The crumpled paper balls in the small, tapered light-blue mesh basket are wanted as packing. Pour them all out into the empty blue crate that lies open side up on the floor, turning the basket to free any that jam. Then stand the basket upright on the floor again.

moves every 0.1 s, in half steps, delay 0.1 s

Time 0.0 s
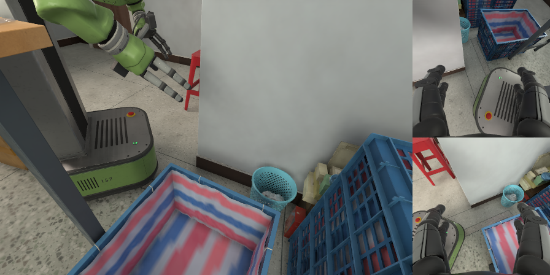C541 R478557368548573549570502428126t518426647i518574647m482574647r482426647e411498403 L448568464538572442428484433126t518574647i518426647m482426647r482574647e358498469

hold
R514500498500506500500t500506500i500494500m500494500r500506500 L502498501
R536498495500514500500t500512500i500489500m500489500r500511500
R563496492501524498500t500511500i500489500m500489500r500511500 L506494502
R587496490503532500500t500509499i500490499m500490499r500510499 L509490504
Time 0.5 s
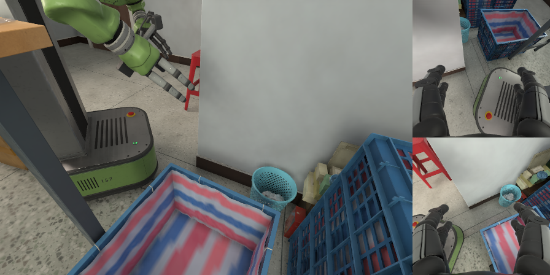C541 R486556367552573545563503422110t518437647i518563647m482563647r482437647e410499402 L448568464538572442428484433126t518574647i518426647m482426647r482574647e358498470

R606496489503538500500t500506500i500489500m500489500r500511500 L514488505
R615496486501544498500t500505500i500489500m500489500r500511500 L515486506
R616494484502546497500t500505500i500488500m500488500r500512500 L518484506
R617494487502546497500t500507500i500489500m500489500r500511500 L520482507
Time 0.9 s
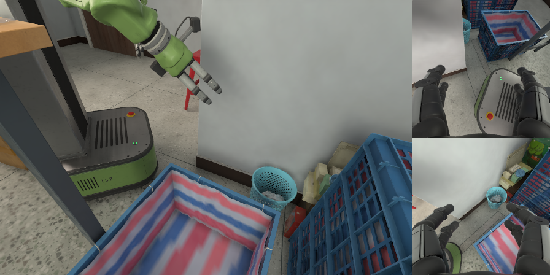C541 R510556364563572529537505407090t518444647i518550647m482550647r482450647e412501395 L452565465538572442428484433126t518574647i518426647m482426647r482574647e361498471

R617492487501544498500t500508500i500490500m500490500r500510500 L518482509
R618494486501544498500t500508500i500495500m500495500r500505500 L520480510
R618494486502546497500t500509500i500496500m500496500r500504500 L523480510
R618492488501546496500t500504500i500499500m500499500r500501500 L521482508
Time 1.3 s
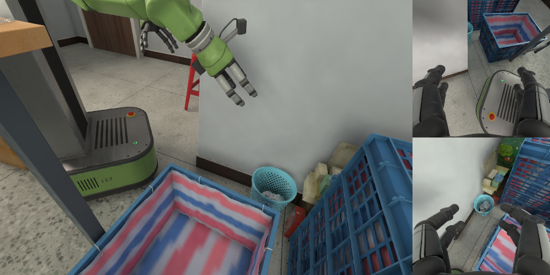C541 R536555360569571509506507400071t518454647i518542647m482542647r482458647e423501387 L456561467538572442428484433126t518574647i518426647m482426647r482574647e364499472

R613492489500542497500t500506500i500485498m500485498r500515498 L518484509
R603492489501538498500t500502500i500499500m500499500r500501500 L517482508
R590494490501534498500t500507499i500493499m500493499r500507499 L515484506
R579494491501530498500t500501500i500506501m500506501r500494501 L512486504
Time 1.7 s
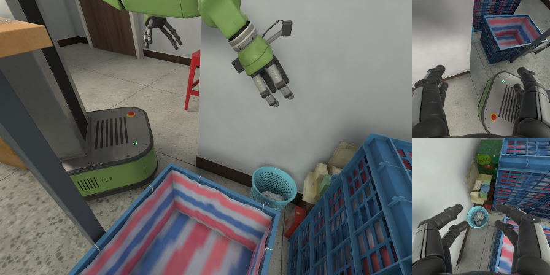C541 R558554357570571490478508403060t518460647i518535646m482535646r482465646e441498383 L460557468538572442428484433126t518574647i518426647m482426647r482574647e367499474

R565494493501526498500 L508490503
R551494495500520500500 L505492504
R532496497500514500500
hold
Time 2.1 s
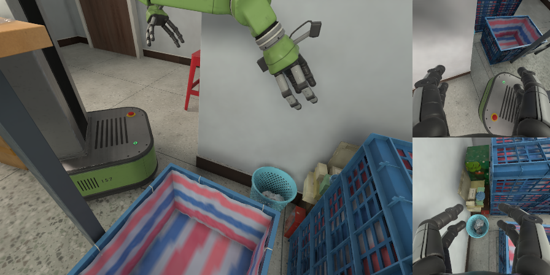C541 R570554356568571480464509407063t518460647i518539647m482539647r482461647e453495383 L462556469538572442428483433126t518574647i518426647m482426647r482574647e368499475

R500496500
hold
hold
hold
hold
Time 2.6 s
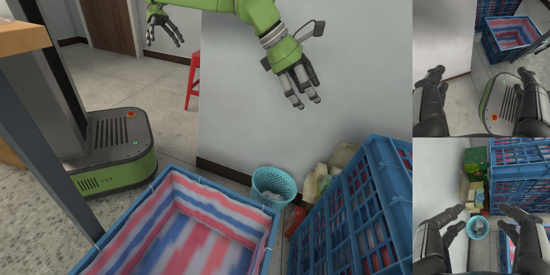C541 R570554356568571480463509407063t518460647i518539647m482539647r482461647e453495383 L462556469538572442428483433126t518574647i518426647m482426647r482574647e368499474

R497498500
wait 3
R498500499 L500502500
R497506500e500512500 L500506500e502508501
R497512500e499520502 L499514502e500518500
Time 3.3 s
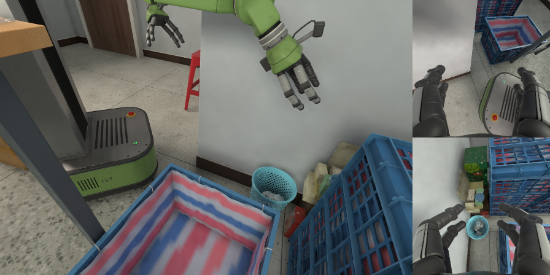C541 R570554355568571480463509407063t518460647i518539647m482539647r482461647e453496383 L462556469538572442428484433126t518574647i518426647m482426647r482574647e368500475

R499520502e500526500 L497522500e500526500
R500526500e500530500 L497528500e500530500
R499536502e500538500 L500536500e500536500
R497542500e500544500 L500542500e500544500
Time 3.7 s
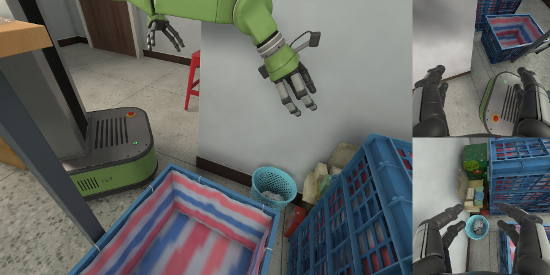C541 R570561355568571480463509407063t518460647i518539647m482539647r482461647e453502383 L462563469538572442428484433126t518574647i518426647m482426647r482574647e368506475

R497548500e500548500 L497548500e500548500
R498552499e503548500 L497554500e500548500
R500552500e503546500 L499554502e502548501
R499548502e500546500 L500550500e502548501
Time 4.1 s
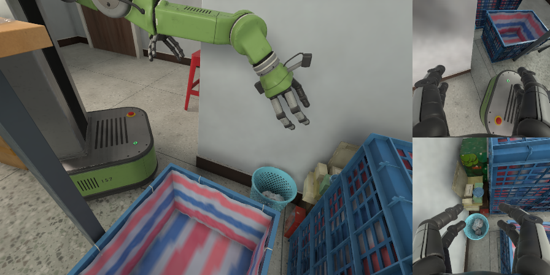C541 R570572355568571480463509407063t518460647i518539647m482539647r482461647e453512383 L462574469538572442428483433126t518574647i518426647m482426647r482574647e369516475

R499546502e500546500 L500548500e500546500
R497544500e500546500 L497544500e500546500
R498542499e500546500 L497544500e500546500
R500540500e500546500 L499544502e500546500
